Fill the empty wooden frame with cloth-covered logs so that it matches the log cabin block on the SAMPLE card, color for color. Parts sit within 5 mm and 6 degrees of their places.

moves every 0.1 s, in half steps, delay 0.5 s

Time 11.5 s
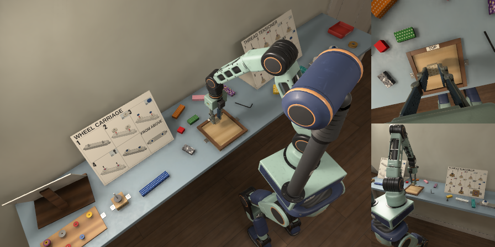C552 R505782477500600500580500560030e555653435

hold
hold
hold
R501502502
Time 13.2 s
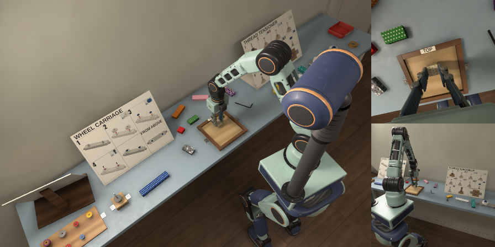C552 R507790479500600500580500560030e551657439

R502504499498500501510
hold
hold
hold
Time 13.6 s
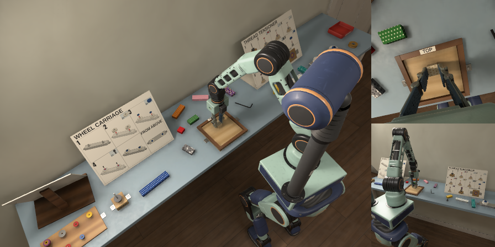C552 R507793479500600500580500560030e550658440

hold
hold
R500490500
R498476501500500500509
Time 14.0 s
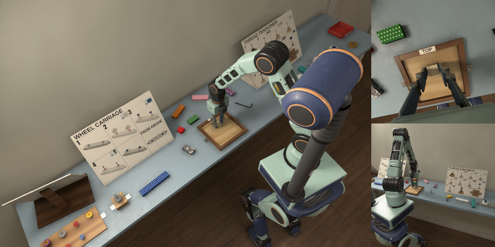C552 R507793479500600499580501560040e550658441

R496456501
R490444501500498500500
R471444496502494499500
R445454494502490499500
R417472492500484500500
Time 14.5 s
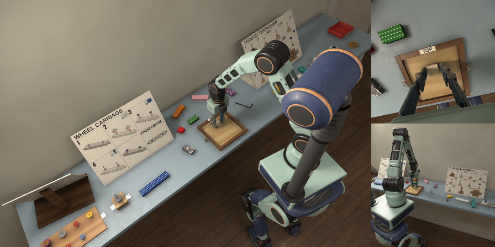C552 R507791479500600499580501560041e551657440

R400490491500480500500
R390498488500480500500
R389498487500480500500
R392496487500480500500
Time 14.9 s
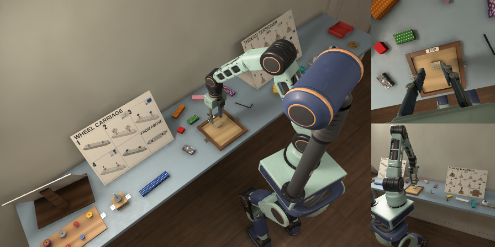C552 R500779478500600500577500563050e553654436

R399500489501482502500
R416514490501484502500
R438530492500488503500
R463536497500494503500
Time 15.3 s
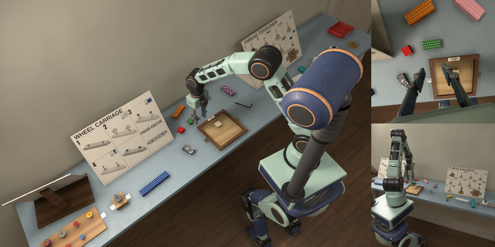C552 R477777476501600500567500574050e541662438

R483532499
R494522500501498502500
R500512500
hold
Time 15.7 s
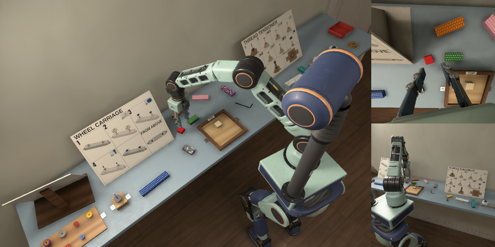C552 R459780474501600500557500582050e530674440

hold
hold
hold
R501510502
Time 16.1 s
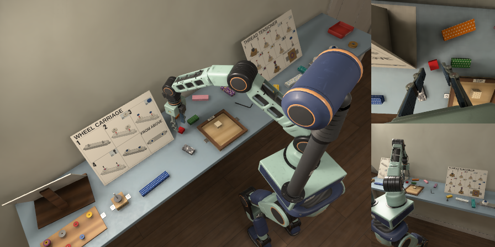C552 R456785474500600500556500583050e527677441

R501520502500498500500
R501532502
R501538502498498501500
R501534502
R500524500500498500500
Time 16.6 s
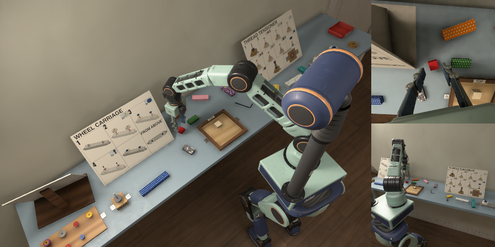C552 R456786474500600500556500583050e527677441

R499512498
hold
R500502500
R500502500500500500474
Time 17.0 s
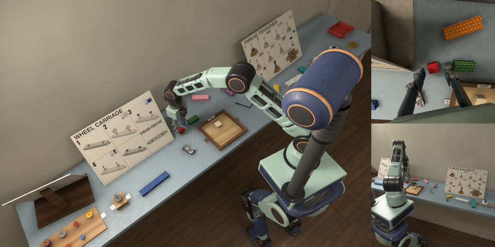C552 R457793475500600500555500584050e526680443

hold
hold
hold
hold
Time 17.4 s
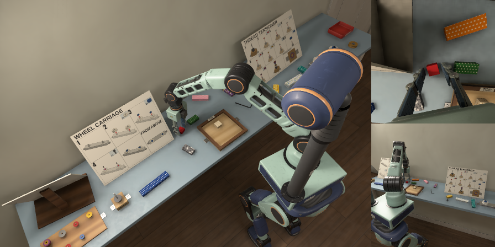C552 R457795474500600500554500584050e525681443

hold
hold
R500500500500500500504
hold
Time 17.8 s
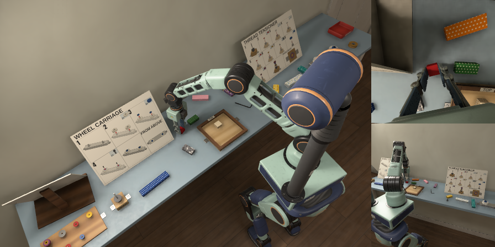C552 R457795474500600500554500584031e525681443

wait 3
R500488500
R500472500
R503450500500502500500
R510432499
R530430498500506500500
R554442499500510500500
R584464500499514498500
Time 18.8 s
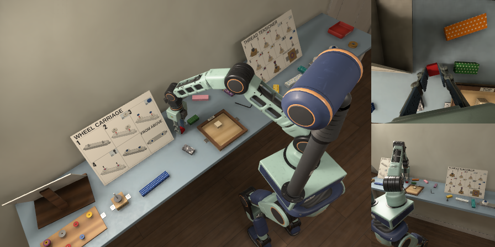C552 R457793474500600500554500584030e526680443

R608484497499520498500
R618496497499522498500
R618498497500520497500
R620500495500520497500
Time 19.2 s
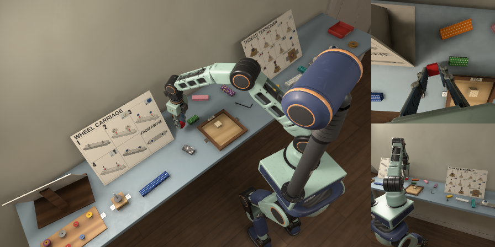C552 R460781474499600500556500583030e531673440

R615504496499520498500
R598516498499518498500
R577530498497514497500
R546540498500508497500
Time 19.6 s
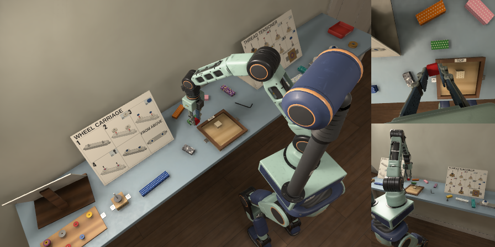C552 R485776473499600500569501573030e549656435

R518540500502504499500e484510506
R506528500e483508504
R502512499e490504503
R500502500500500500500e497502503
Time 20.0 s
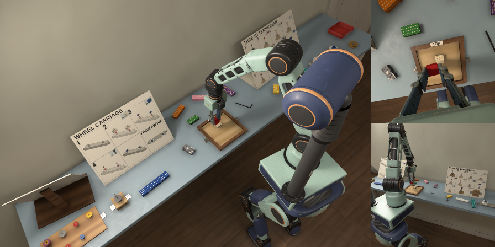C552 R508779472499600500578501562030e559650432

R500502500e498502501
hold
hold
hold
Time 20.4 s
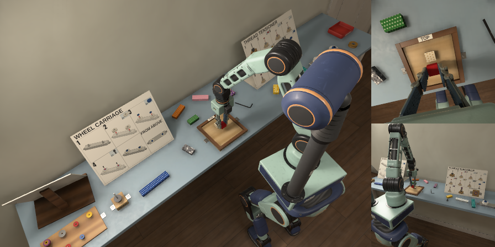C552 R512786472500600500580500560030e557652433

R500502500
R500506500
R499510498497500500500
R499512498
